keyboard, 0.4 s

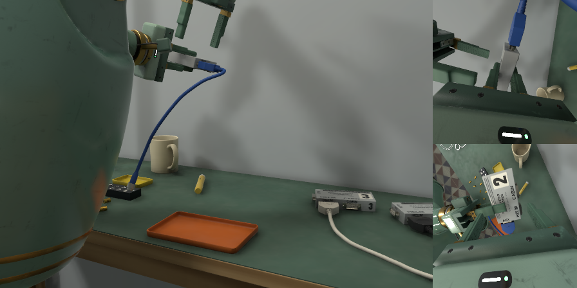R -40 -47 989, -30 95 8, 72 17 67, 92. L -62 4 985, 71 18 68, -24 97 0, 23. Camera 311, 0 19 98, 100 0 0

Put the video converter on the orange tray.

R> a37 f15 w41 i2 e1 j2 L> x23
